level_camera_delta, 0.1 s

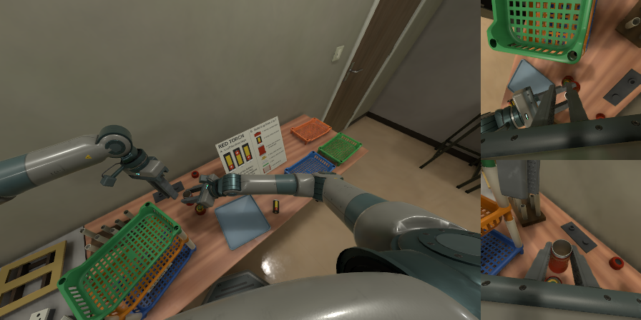R -238 646 351, -81 57 13, 15 0 99, 39. L -256 531 295, 27 96 -7, -92 28 29, 22. Base. Camera 776, 0 75 66, 100 0 0

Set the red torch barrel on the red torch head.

R559500520500500500461 L500534511485464486540 B500500500
